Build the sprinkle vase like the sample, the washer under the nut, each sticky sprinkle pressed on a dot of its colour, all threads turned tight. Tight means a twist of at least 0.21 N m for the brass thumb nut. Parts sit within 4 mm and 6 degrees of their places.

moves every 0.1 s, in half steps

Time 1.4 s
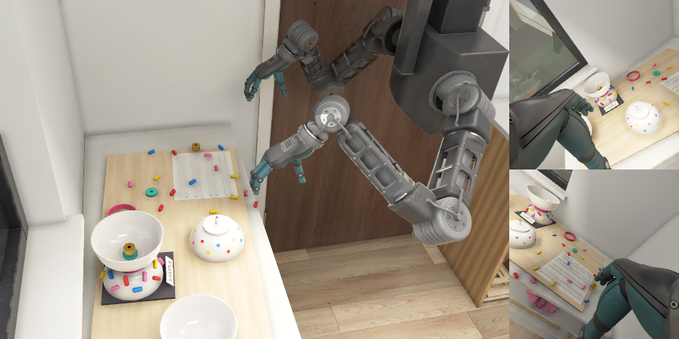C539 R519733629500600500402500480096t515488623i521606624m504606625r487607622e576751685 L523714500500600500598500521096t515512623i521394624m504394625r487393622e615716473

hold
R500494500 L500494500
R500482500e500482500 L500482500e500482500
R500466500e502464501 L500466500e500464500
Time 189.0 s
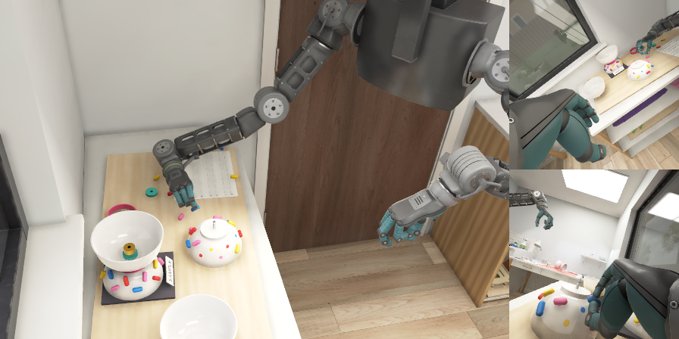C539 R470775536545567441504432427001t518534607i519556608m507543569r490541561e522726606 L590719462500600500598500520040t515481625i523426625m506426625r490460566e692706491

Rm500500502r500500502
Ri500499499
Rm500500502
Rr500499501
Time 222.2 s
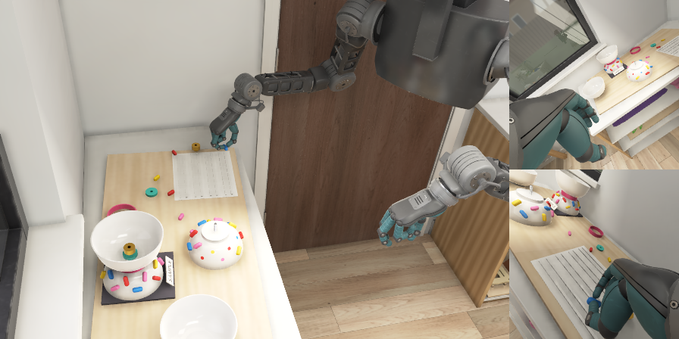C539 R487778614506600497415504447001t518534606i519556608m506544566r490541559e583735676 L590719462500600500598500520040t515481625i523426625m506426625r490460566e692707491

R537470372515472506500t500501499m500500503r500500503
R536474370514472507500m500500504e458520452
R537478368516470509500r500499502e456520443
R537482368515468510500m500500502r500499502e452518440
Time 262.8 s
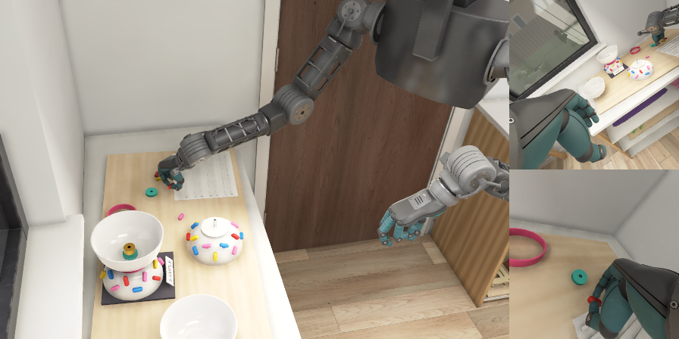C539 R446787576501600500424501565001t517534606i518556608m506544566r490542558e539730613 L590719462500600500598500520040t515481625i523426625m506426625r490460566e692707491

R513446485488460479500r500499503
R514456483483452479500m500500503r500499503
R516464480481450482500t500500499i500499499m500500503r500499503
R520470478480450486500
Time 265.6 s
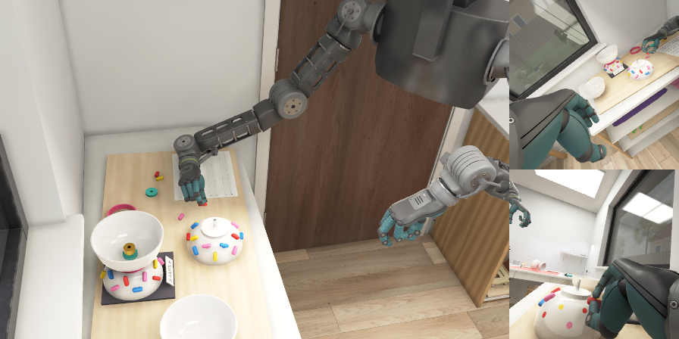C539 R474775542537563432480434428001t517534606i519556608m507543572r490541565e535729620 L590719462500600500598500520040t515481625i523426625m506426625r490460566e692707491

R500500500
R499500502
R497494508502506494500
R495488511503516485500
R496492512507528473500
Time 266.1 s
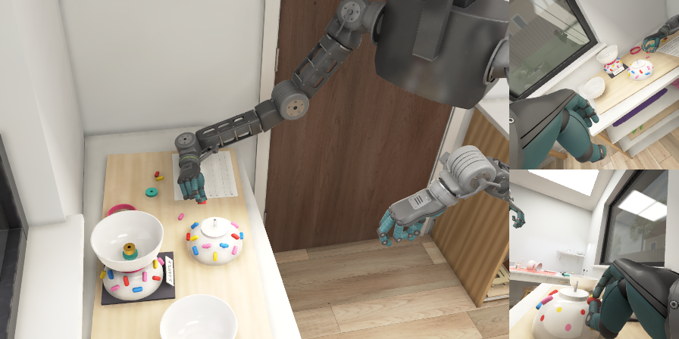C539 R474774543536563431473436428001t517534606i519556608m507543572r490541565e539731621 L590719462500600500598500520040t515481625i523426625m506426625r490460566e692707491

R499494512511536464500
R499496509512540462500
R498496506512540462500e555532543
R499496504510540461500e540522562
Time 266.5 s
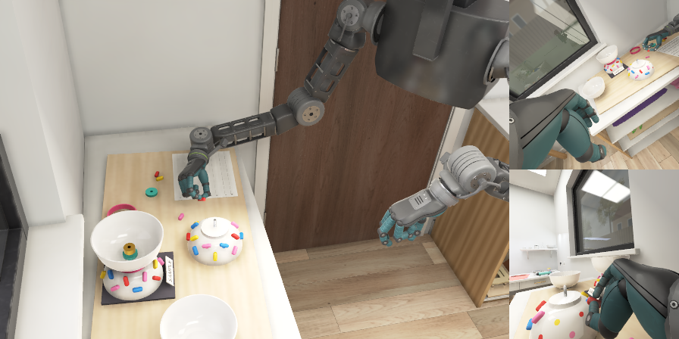C539 R473773544533559427442451435001t517534606i519556608m507543572r490541565e552739628 L590719462500600500598500520040t515481625i523426625m506426625r490460566e692708491

R501496503509538462500e533516562
R502498501508536464500
R503498499507534468500
R502498501508532471500e521504522
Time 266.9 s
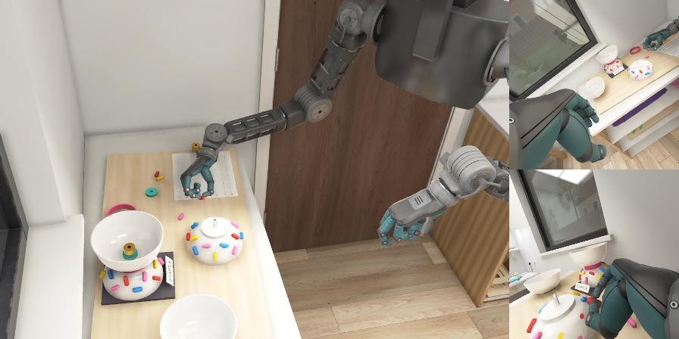C539 R473772545527557422414478454001t517534606i519556608m507543572r490541565e559742637 L590719462500600500598500520040t515481625i523426625m506426625r490460566e692708491

R501500503508530471500e508500530
R498500503507528473500
R500500500507526473500e511504505
R502500497508528471500e505502506
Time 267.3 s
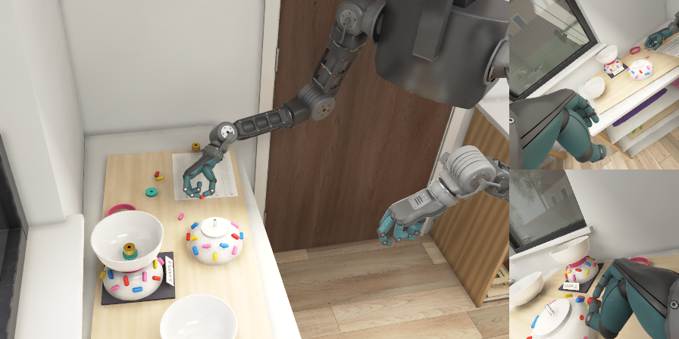C539 R473772545521556420404499473001t517534606i519556608m507543572r490541565e561743641 L590719462500600500598500520040t515481625i523426625m506426625r490460566e692707491

R502500501509530470500e504500505
R501500503510534468500e504500498
R501502498509536465500e501502491
R501500498509538462500e492500490
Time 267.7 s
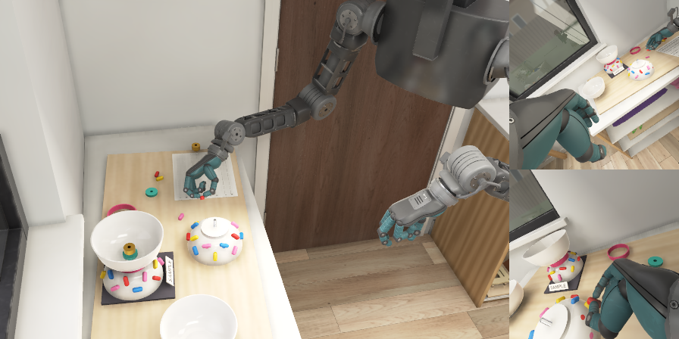C539 R473772545515557420403523498001t517534606i519556608m507543572r490541565e562743641 L590719462500600500598500520040t515481625i523426625m506426625r490460566e692707491

R500500500510540461500e488498482
R500500500512542462500e482494480
R502500497512542462500e482494470
R502502497511540459500e473492469
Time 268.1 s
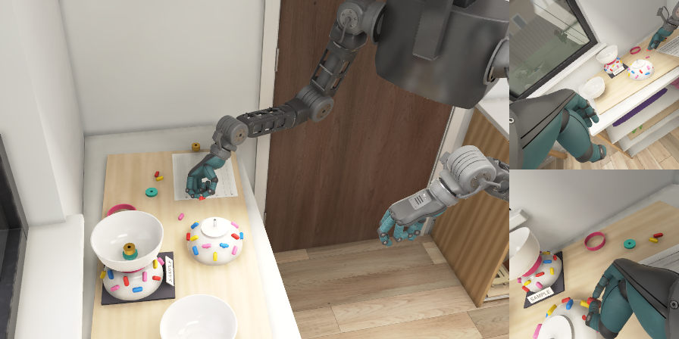C539 R473772545508560421414545525001t517534606i519556608m507543572r490541565e559742636 L590719462500600500598500520040t515481625i523426625m506426625r490460566e692707491

R502502497511540459500
R501500498511540459500e468488461
R503502495510540461500e462482464
R501504496512540462500e465480459
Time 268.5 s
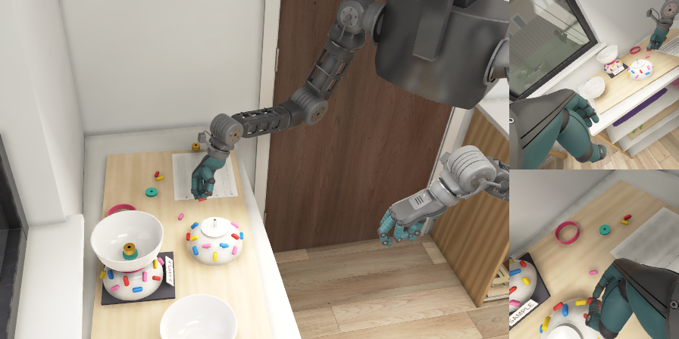C539 R473773545503565424447565554001t517534606i519556608m507543572r490541565e552740629 L590719462500600500598500520040t515481625i523426625m506426625r490460566e692707491

R502504494513540460500e461476458
R503504492511540459500
R502504494510540461500e468474451
R506506492510540461500e462470459
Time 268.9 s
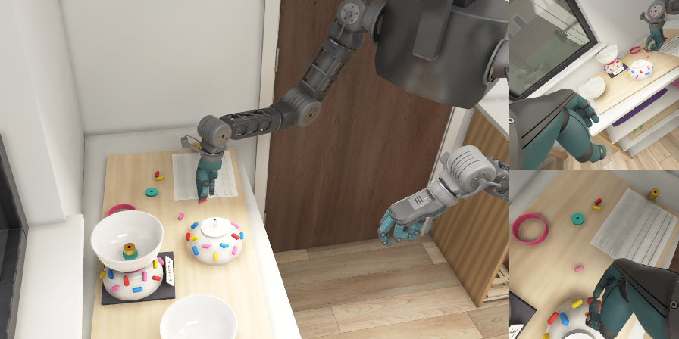C539 R474774544501571429488570570001t517534606i519556608m507543572r490541565e545735618 L590719462500600500598500520040t515481625i523426625m506426625r490460566e692707491

R503506492512538462500e464468461
R501506491509526472500
R504506491506514485500
R505506496502506494500
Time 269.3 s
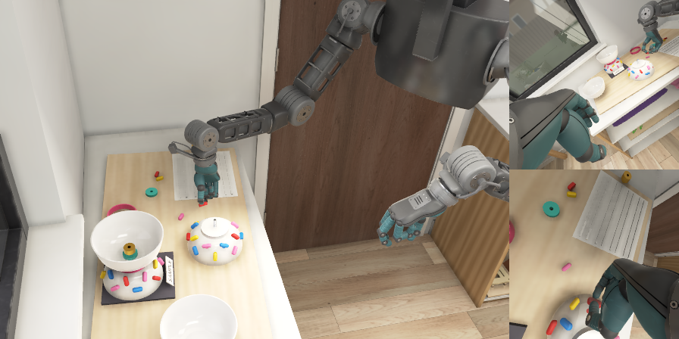C539 R474775542502575434516565574001t517534606i519556608m507543572r490541565e540729611 L590719462500600500598500520040t515481625i523426625m506426625r490460566e692708491

hold
R499500502500500500500
hold
R499502497
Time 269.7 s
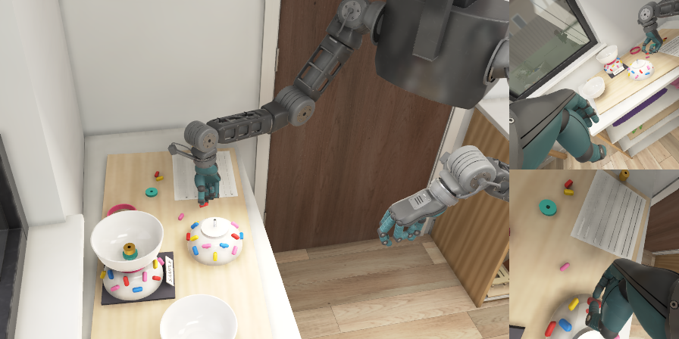C539 R475776542502575434518564574001t517534606i519556608m507543572r490541565e540729611 L590719462500600500598500520040t515481625i523426625m506426625r490460566e692708491

R504512488504500501500e492492497
R509522477507502500500e486486493
R508526474506502499500e491488489
R509524480503500499500
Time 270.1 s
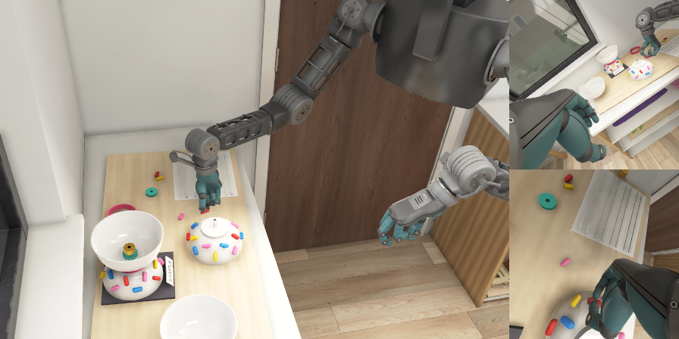C539 R476779539501578437519562576001t517534606i519556608m507543572r490541565e538727609 L590719462500600500598500520040t515481625i523426625m506426625r490460566e692707491

R509518484
R506514487
R504510491
hold
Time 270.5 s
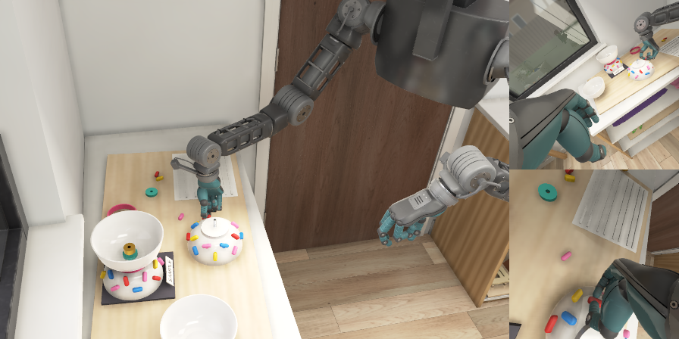C539 R477782536501578438519561577001t517534606i519556608m507543572r490541565e539727607 L590719462500600500598500520040t515481625i523426625m506426625r490460566e692707491

Rt500501500i500497499r500500499
Rt501502500m500500498r500500498
R502504497i501496499m500500497r500500497
Rm500500497r500500497
Rt500502500i500497499
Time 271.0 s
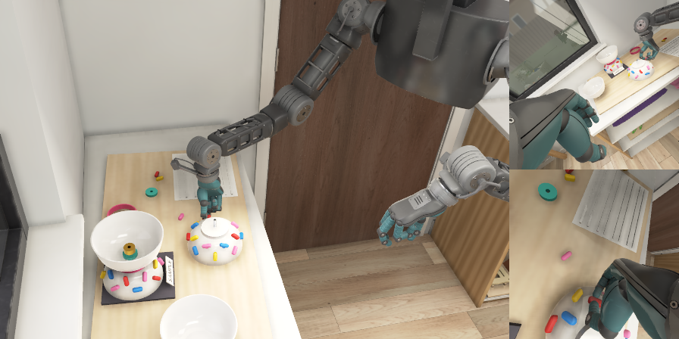C539 R477783536501578438519561577001t518534606i519556608m507544570r490541563e539727607 L590719462500600500598500520040t515481625i523426625m506426625r490460566e692707491

Rt500501500i500499500m500500501r500500501
R501502498t500499500i500501500m500500502r500500502
R502500501t500497500i500504500
R499496504t500494501i499506500
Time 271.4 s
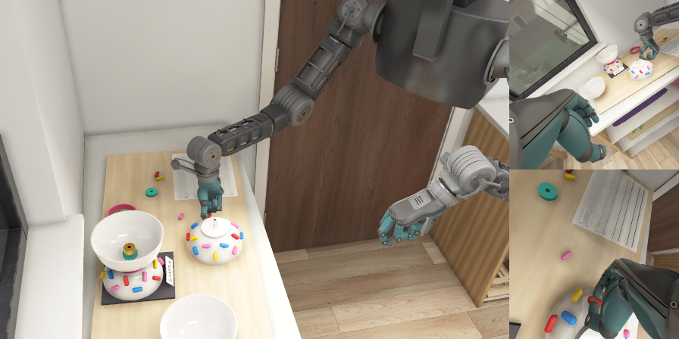C539 R477783536501578437519561577004t517532606i519559608m507544571r490541563e539727607 L590719462500600500598500520040t515481625i523426625m506426625r490460566e692708491

R496490509t499489500i498513499m500500502r500500502
R491484516t499493500i498510500
R486476527502498501500i499506500m500500502r500500502
R479468541504496501500
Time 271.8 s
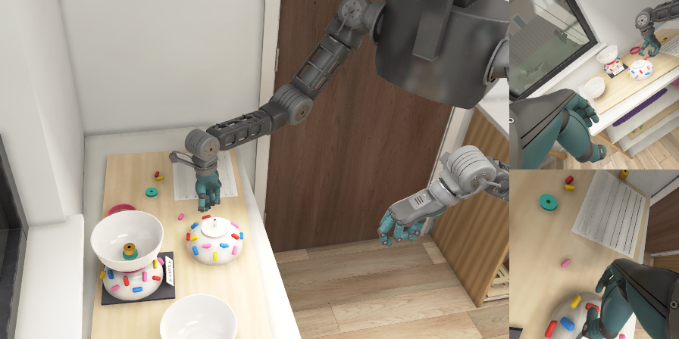C539 R475778540501579438518561577017t517524606i517569608m507543573r490541565e538727610 L590719462500600500598500520040t515481625i523426625m506426625r490460566e692707491

R462458562511486505500
R448452579518474510500
R442456588524466511500m500500501
R440466590525464513500
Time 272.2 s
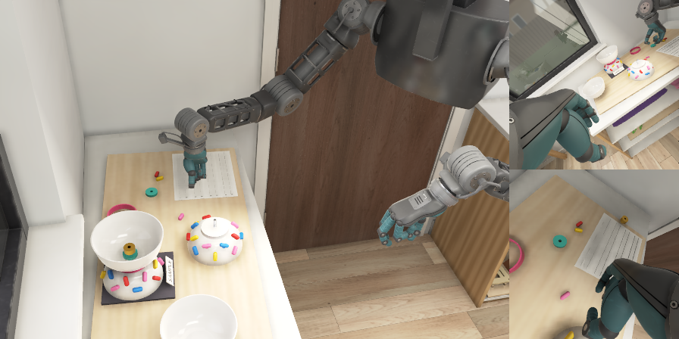C539 R464769558507587451497550587017t517524606i517569608m507543574r490541566e531725618 L590719462500600500598500520040t515481625i523426625m506426625r490460566e692707491

R439474589527462514500
R440482587529460515500
R441488583529462515500e467476555
R443494580527462514500e471476556
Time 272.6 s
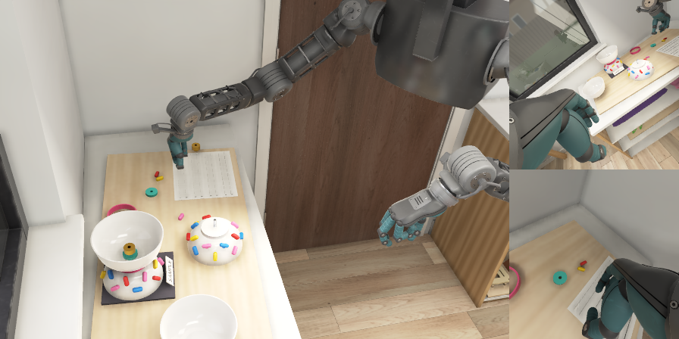C539 R451766578508596472467529590017t517524606i517569608m507543574r490541566e523720629 L590719462500600500598500520040t515481625i523426625m506426625r490460566e692708491

R446502579527462514500
R449512574527462514500
R455530566527462514500
R460542555524464514500
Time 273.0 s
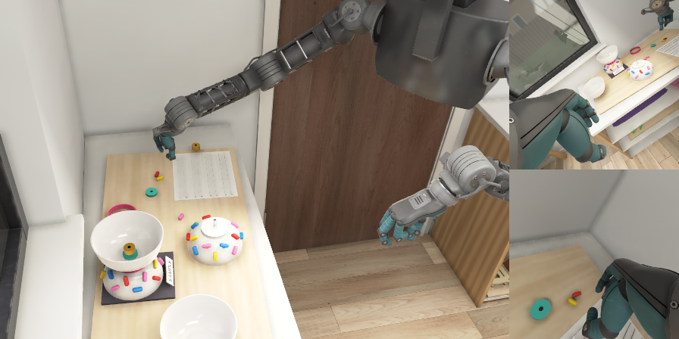C539 R441769593505600492443509582017t517524606i517569608m507543574r490541566e520716639 L590719462500600500598500520040t515481625i523426625m506426625r490460566e692708491

R476544535516476511500
R490536515508488506500
R499520502
hold
